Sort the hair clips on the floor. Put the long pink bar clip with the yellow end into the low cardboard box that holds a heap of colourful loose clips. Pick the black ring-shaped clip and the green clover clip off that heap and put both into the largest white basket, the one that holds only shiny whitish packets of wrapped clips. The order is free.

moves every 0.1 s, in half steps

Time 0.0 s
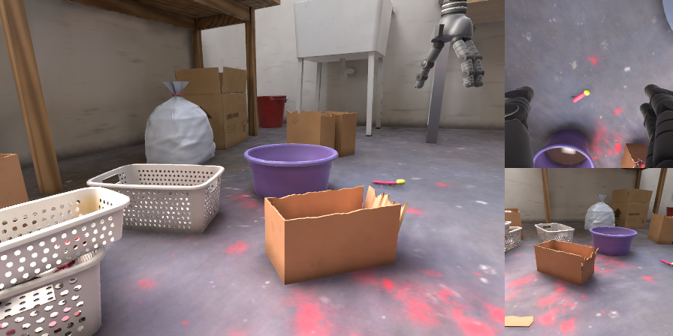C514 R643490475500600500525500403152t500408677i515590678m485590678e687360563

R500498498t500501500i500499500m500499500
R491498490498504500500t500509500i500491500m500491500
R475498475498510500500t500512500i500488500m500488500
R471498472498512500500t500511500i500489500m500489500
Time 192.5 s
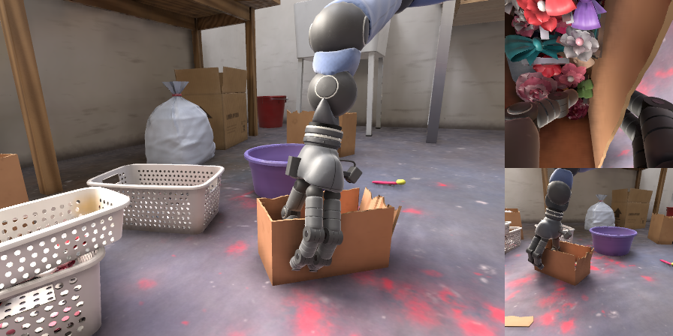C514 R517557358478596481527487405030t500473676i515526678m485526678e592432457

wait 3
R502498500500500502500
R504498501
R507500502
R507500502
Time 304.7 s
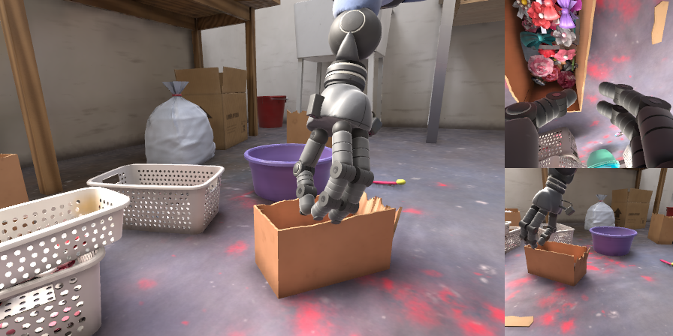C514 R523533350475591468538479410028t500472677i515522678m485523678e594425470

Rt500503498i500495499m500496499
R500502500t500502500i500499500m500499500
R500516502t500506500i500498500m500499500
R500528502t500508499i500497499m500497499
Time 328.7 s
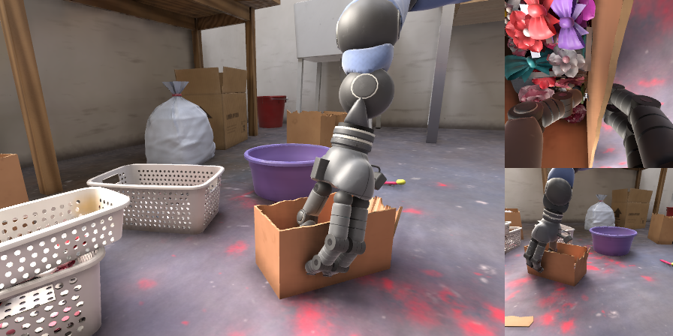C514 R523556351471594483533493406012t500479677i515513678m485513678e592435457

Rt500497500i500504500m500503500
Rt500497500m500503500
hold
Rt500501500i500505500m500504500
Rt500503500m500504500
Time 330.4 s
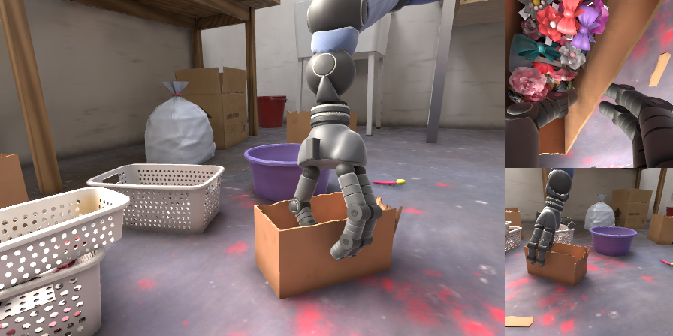C514 R528548351496594466566477429031t500473677i515526678m485525678e593429462

R503498503492484494500
hold
hold
hold
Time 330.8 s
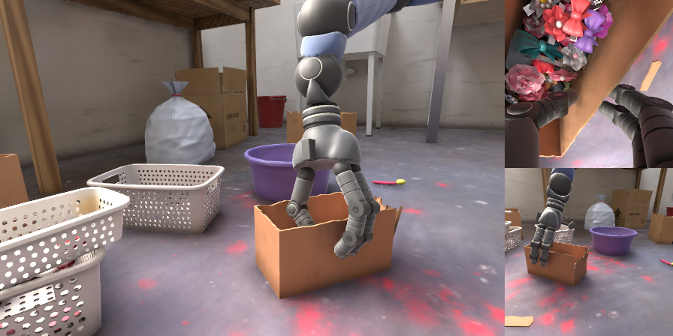C514 R528548351502593463570473434031t500473677i515526678m485525678e593430462

R498496499505498488500
R496494499508494475500
R493494498511494470500
R496496499512496472500
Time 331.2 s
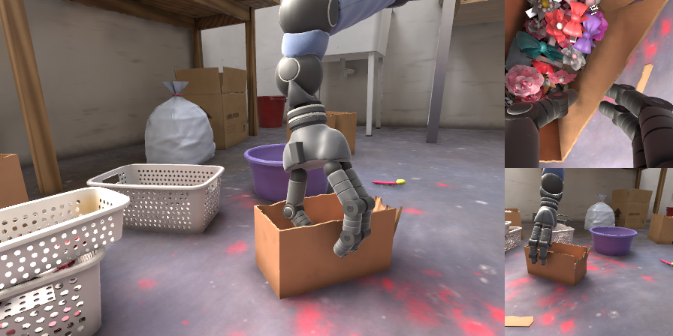C514 R528548351516593468568466435031t500473677i515526678m485525678e590429449

R497494497506498482500
hold
hold
R500496498
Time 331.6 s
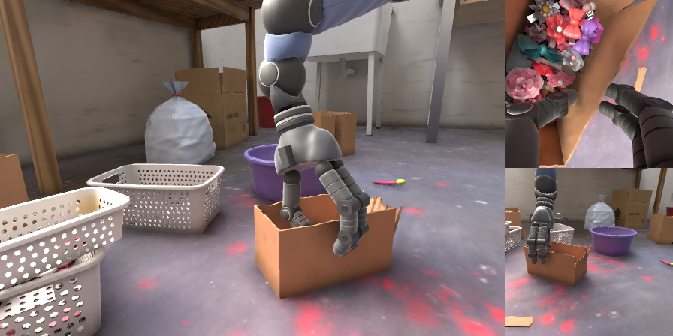C514 R528548351524592470565462435031t500473677i515526678m485525678e589429440

R500496500
R502498500
R500500500
R500502500
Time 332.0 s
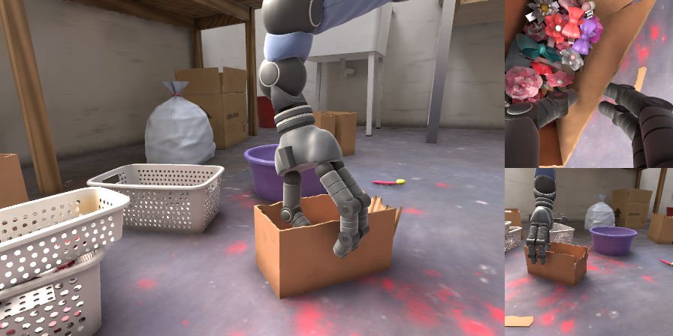C514 R527548351524592470565462435031t500473677i515526678m485525678e589429439

hold
R502500500
R500500500
R500500500
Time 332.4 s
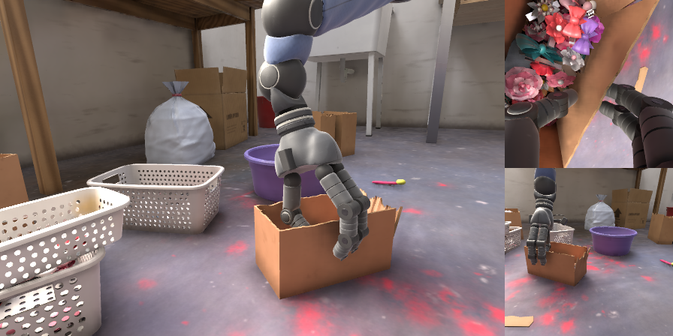C514 R527549351524592470566462435031t500473677i515526678m485525678e589429439

R502500500
R502500500
R500496500
hold
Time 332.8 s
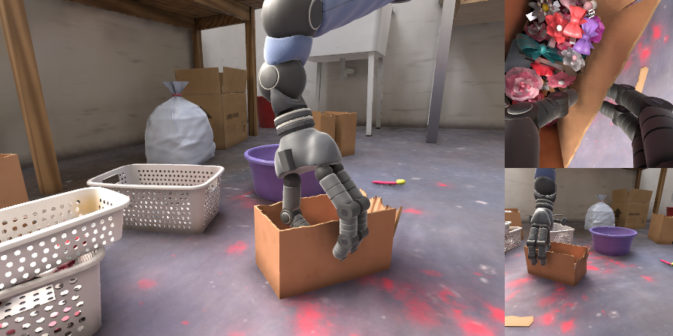C514 R527549351524592470565462435030t500473677i515526678m485525678e589429439

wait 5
R502498500
hold
hold
R500498500
hold
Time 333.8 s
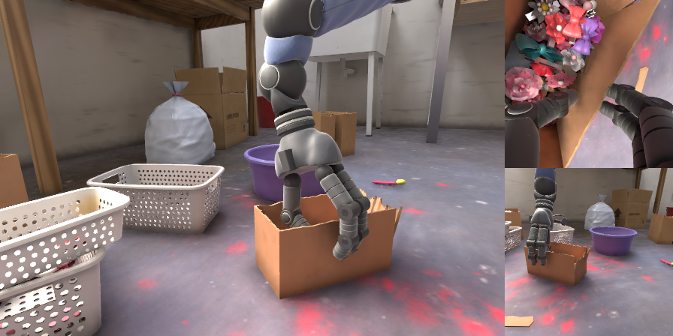C514 R527549351524592470566462435030t500473677i515526678m485525678e589429439

hold
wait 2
R500500500
hold
Rt500499500
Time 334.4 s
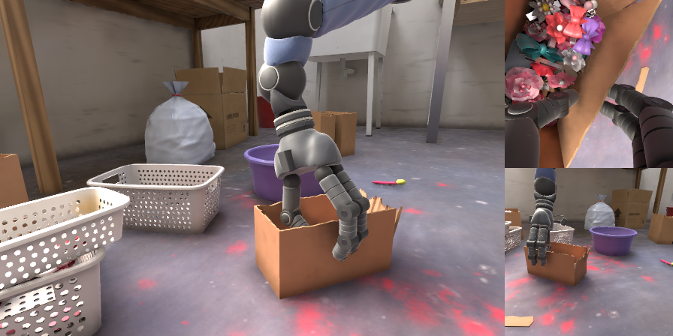C514 R527549351524592470565462435029t500474676i515526678m485525678e589429439

R502498500
Rt500498500
hold
hold
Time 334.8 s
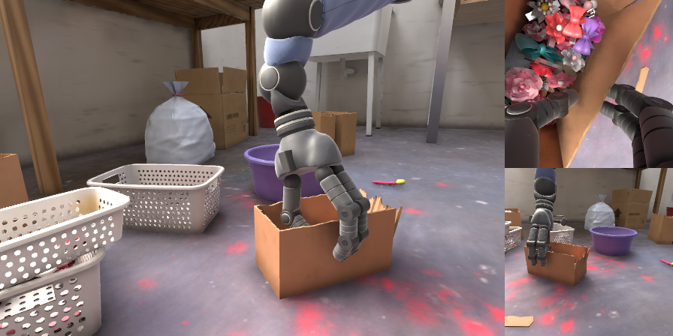C514 R528549351524592470566462435030t500473676i515526678m485525678e589430439

R500492500500506502500
R498486500501514504500
R493486498501522504500
R491492496502528501500t500500501
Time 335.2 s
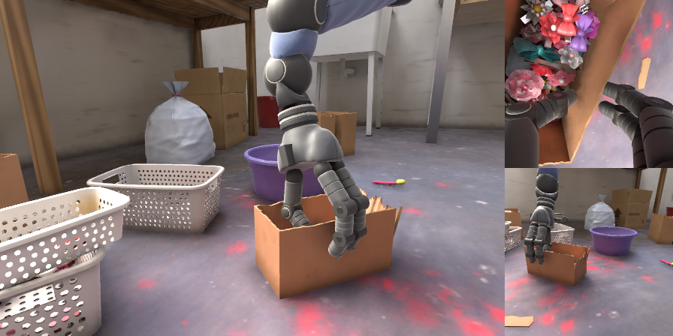C514 R526548350518593468557464426031t500472676i515526678m485525678e590430444

R490496494502530501500t500501500
R488496495500532502500t500501500
R489496497500534502500
R488498495500534502500
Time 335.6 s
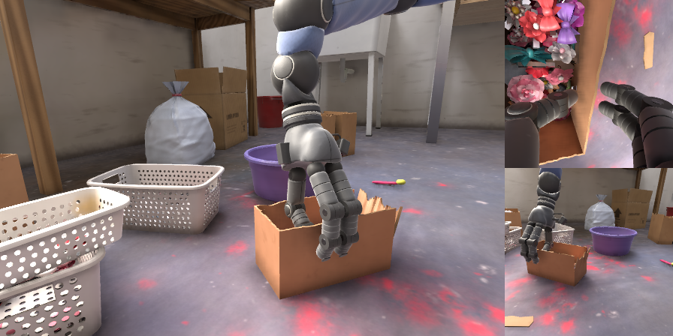C514 R524548349509594466537465414030t500473677i515526678m485525678e591433450

R488500495500534502500
R488500495499534502500
R488500495496530501500
R489502497496526501500
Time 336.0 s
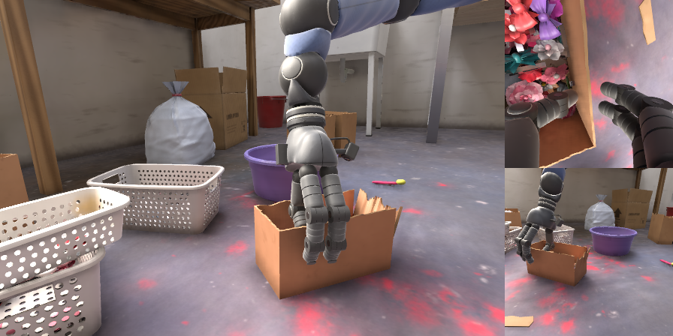C514 R520549348500593464515464408030t500473677i515526678m485525678e592438455

R493502498498520500500
R497500497498512500500
R500498498500506500500
R500498500500502500500
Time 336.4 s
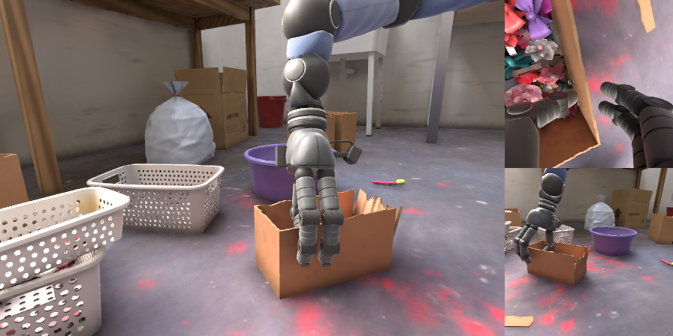C514 R519549347497593463507464407030t500473677i515526678m485525678e593440457

Re499498496
hold
hold
R500496500498502500500
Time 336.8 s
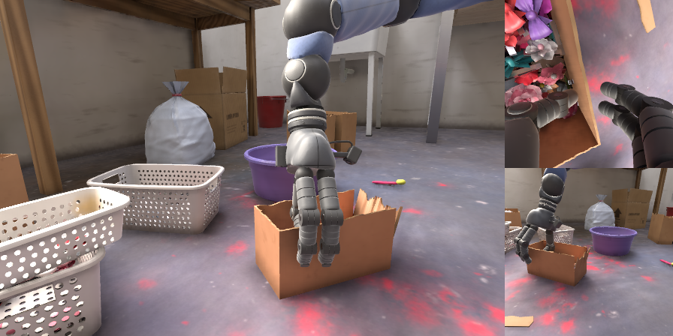C514 R520549348497593463507463407030t500473677i515526678m485525678e593439457

R499496502489508498500
R497498503481514496500
R499502504485512497500
R500500502
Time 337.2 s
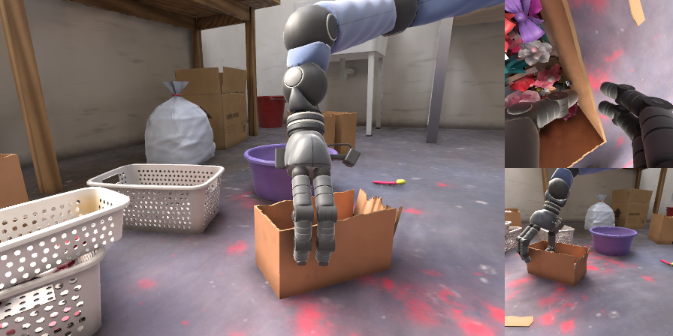C514 R519549348496589455500454411030t500473677i515526678m485525678e595443463

R500500500
R498500500
R500502500
R500500500
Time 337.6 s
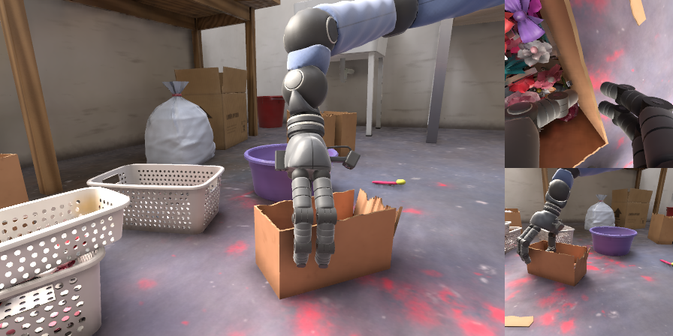C514 R519550348495589454499454411030t500473676i515526678m485525678e595444463

R500500500
R500500500
R500500500
R500502500
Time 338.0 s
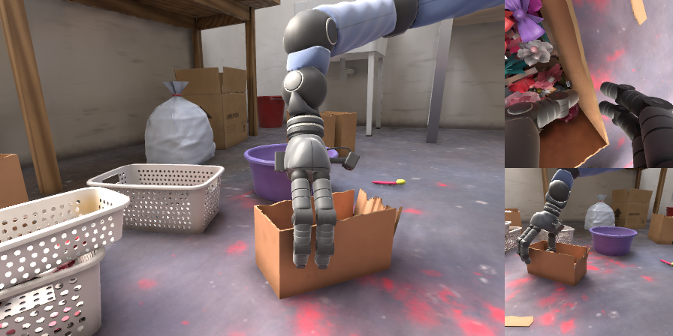C514 R519551348495589454499454411029t500474676i515526678m485525678e595444463

R500496500t500498501
hold
hold
Rt500499500
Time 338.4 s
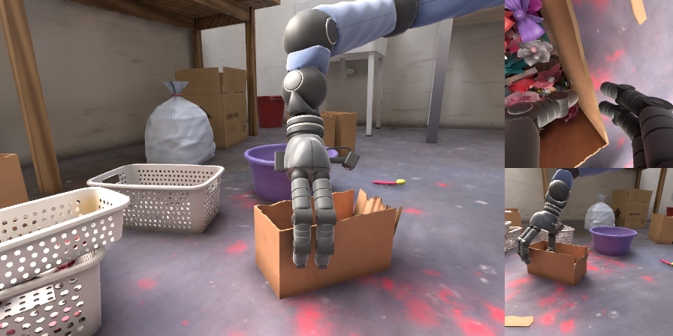C514 R519550348495589454499454411030t500473677i515526678m485525678e595444463

hold
hold
R502498500
hold
R500498502
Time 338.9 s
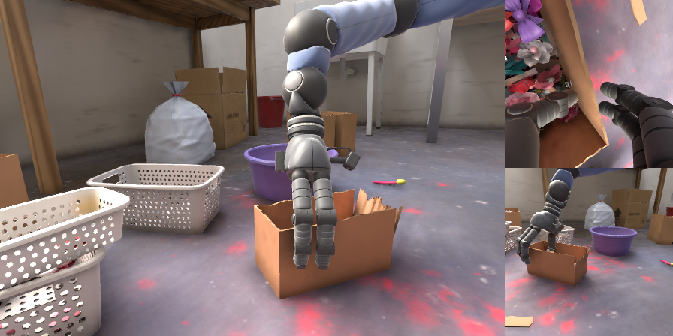C514 R519551348495589454500454411030t500473677i515526678m485525678e596444463

R499498504
R497498505
hold
R499498502
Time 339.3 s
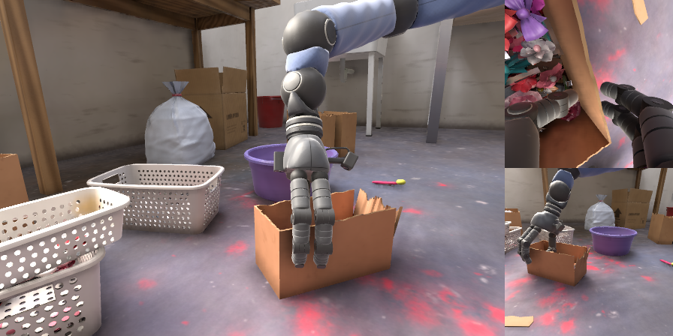C514 R519551349495589454499454411030t500473676i515526678m485525678e596444464

hold
R499498504
hold
R499498502
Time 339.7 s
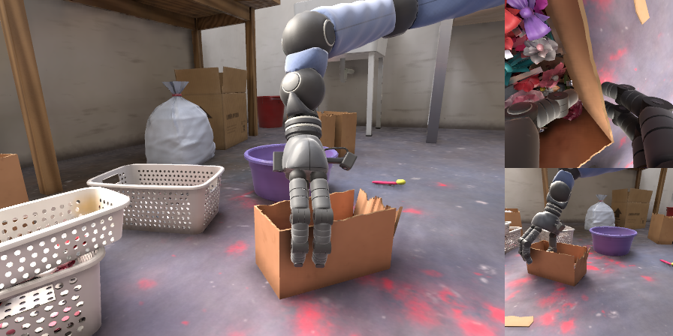C514 R518551349495589454499454411030t500473676i515526678m485525678e596444464

R499496502
R499496504
hold
hold
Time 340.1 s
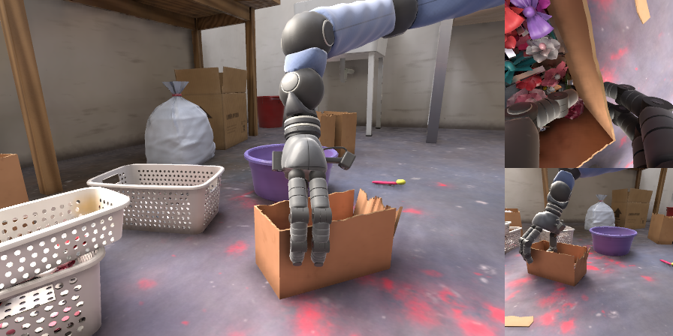C514 R518551350495589454499454411030t500473676i515526678m485525678e596444464

R500492500499500502500
R500486500500498502500t500501500
R500484500503492503500t500501500
R501486496506484507500
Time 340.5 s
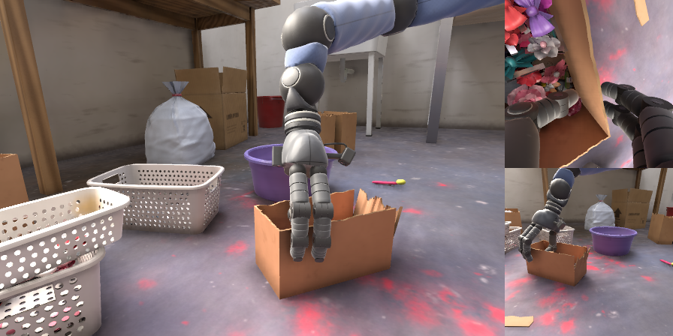C514 R518549350495589455505455411030t500473677i515526678m485525678e596443465

R501488498510478508500
R501490498513474509500t500499500
R501488496513472511500
R503490495513474509500
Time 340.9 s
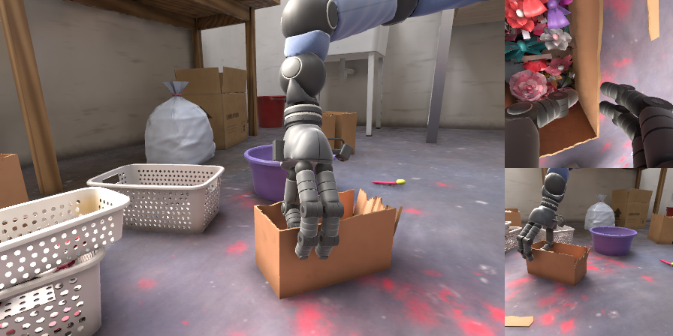C514 R518547349497592462525464410030t500473677i515526678m485525678e593438459

R501492498510482506500
R500494500507488504500
hold
hold
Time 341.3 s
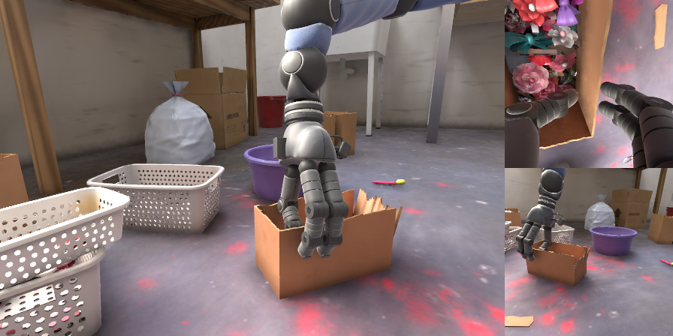C514 R518547349497594466533469411031t500473677i515526678m485525678e592435456

hold
R519498502502500500500
R536498506501500498500
R539500507501500496500e505500519
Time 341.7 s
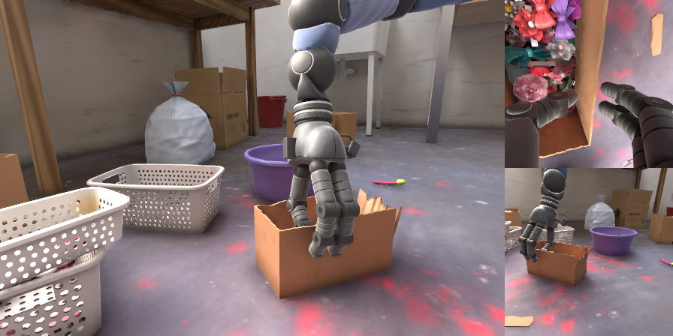C514 R523547350498594466533469411031t500473677i515526678m485525678e593435458

R535504508
R524504506501498498500
R515506504
R510508500501500498500
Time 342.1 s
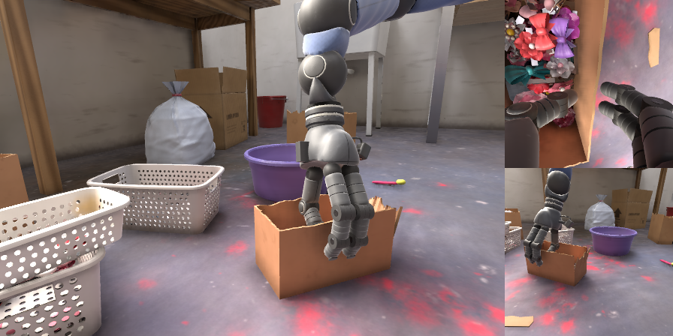C514 R528549351500594467533469411031t500473677i515526678m485525678e593435461

R504510499
hold
hold
hold
hold
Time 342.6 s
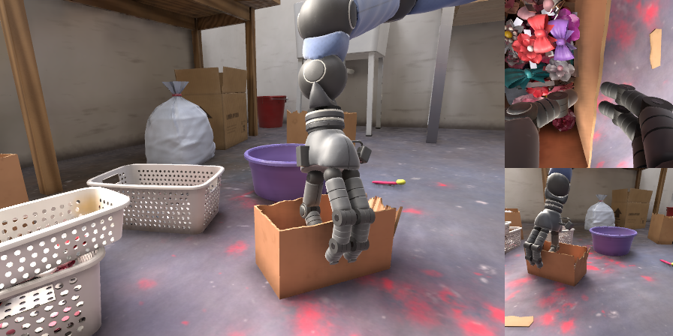C514 R528550351500595467532469411031t500473677i515526678m485525678e593436460

R498498500
hold
R498496499
R495496497
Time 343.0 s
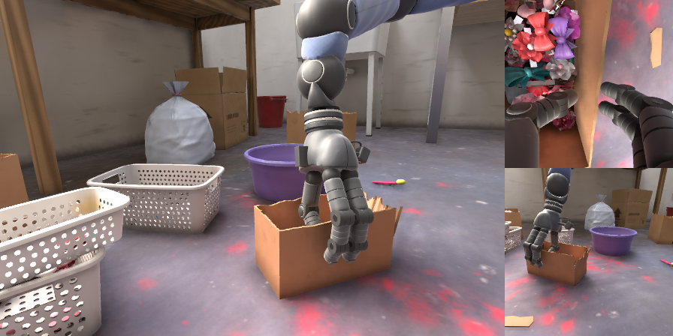C514 R528550351500595467532469411031t500473677i515526678m485525678e593436460

hold
R496498499
R496496499
R498496499
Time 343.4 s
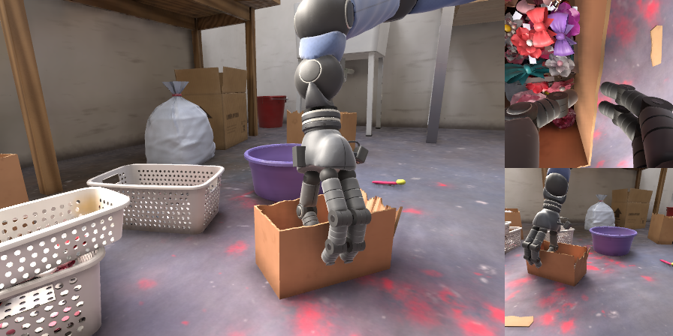C514 R527550351500595467532469411030t500473676i515526678m485525678e593436459

R496496499
R496498499
R496498499
R500496500
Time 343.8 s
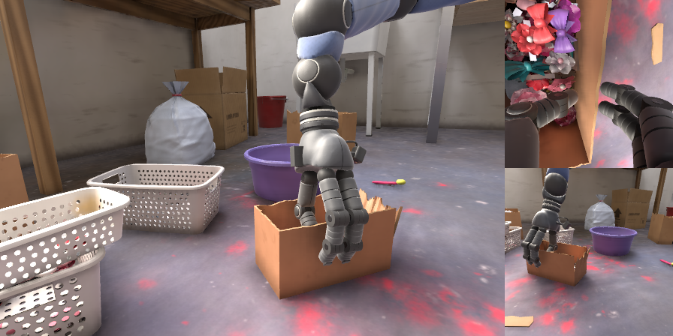C514 R526550350500595467532469411030t500473676i515526678m485525678e593435458

R502498500t500500501
R502498500
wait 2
Rt500500499
hold
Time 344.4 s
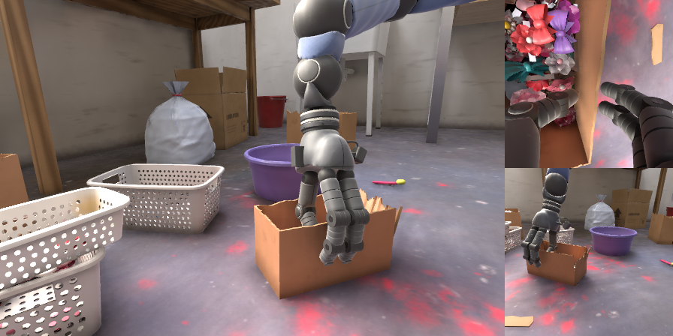C514 R526550350500595467532469411030t500473677i515526678m485525678e593436458

R500492500
R500486502
R492480500499500502500
R477480499
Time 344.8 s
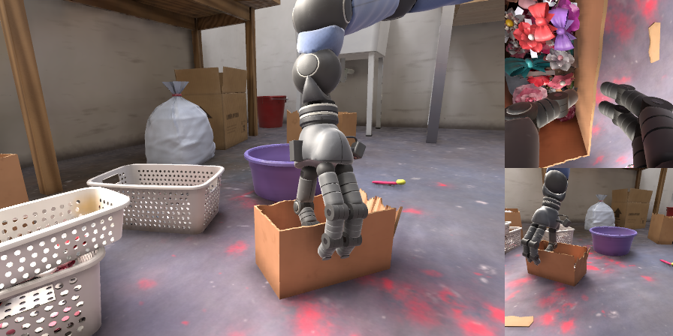C514 R525548350499594467533469411030t500473676i515526678m485525678e593435459

R468486495499502504500
R463492492499502504500
R473496492499500504500
R489496497
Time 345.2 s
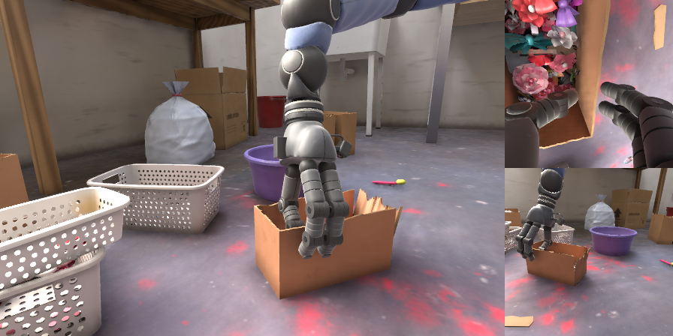C514 R518547349497594466533469411030t500473676i515526678m485525678e592434455

R498498500
hold
hold
hold
R511496502500492500500
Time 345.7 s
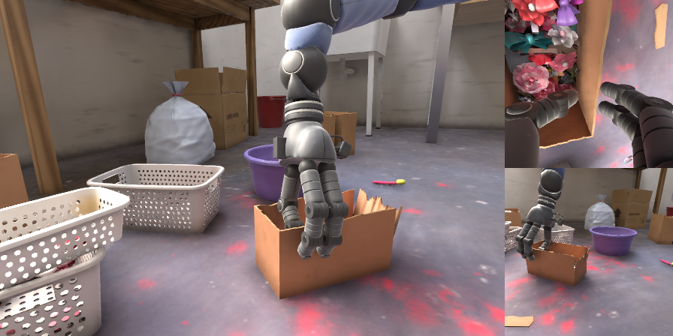C514 R518547349497594466533469411030t500473676i515526678m485525678e592434455

R523498503501484498500
R534500504501476496500
R538502503501470496500
R534504506500472498500
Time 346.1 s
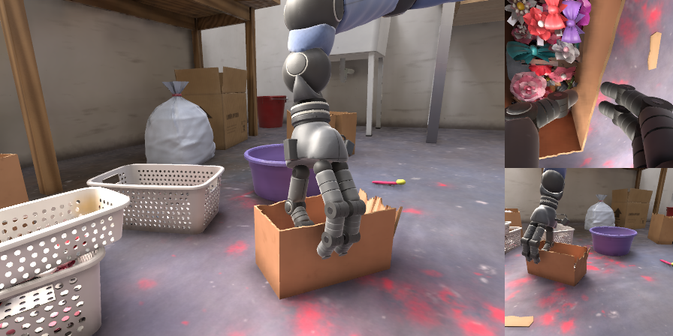C514 R525547350505594467548469418030t500473676i515526678m485525678e592433455

R530506505500476498500
R522508505499482496500
R515506501500490498500
R507510502
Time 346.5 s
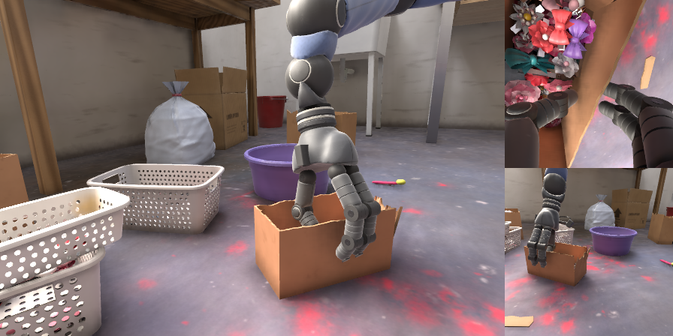C514 R530549351510594467558467425030t500473676i515526678m485525678e592433455

R502510501
R502506500
R502500500
hold
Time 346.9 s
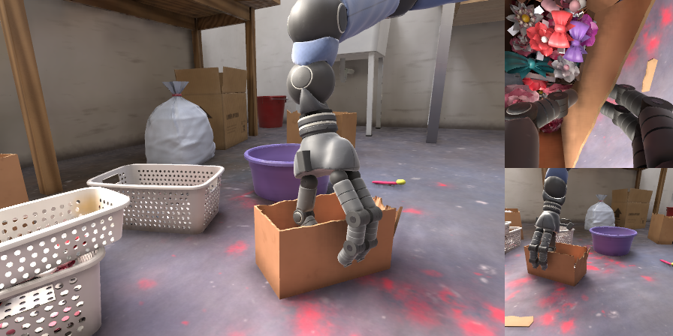C514 R531551351510594467558467425030t500473676i515526678m485525678e592434455

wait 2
R500498498
R498496499e495498489
R496496499
R495496497
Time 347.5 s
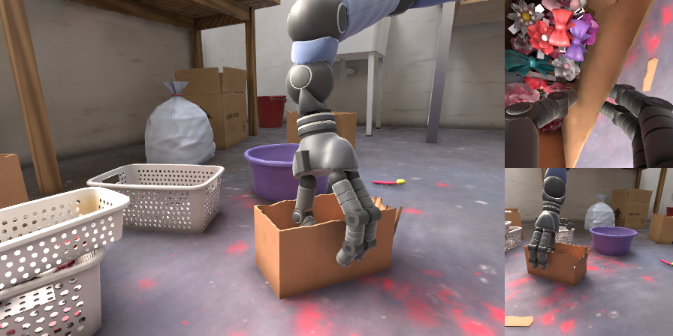C514 R530551351510594467558467425030t500473676i515526678m485525678e592433454

R495496497
R495494497
R495494497t500500501
R495496497500498500500
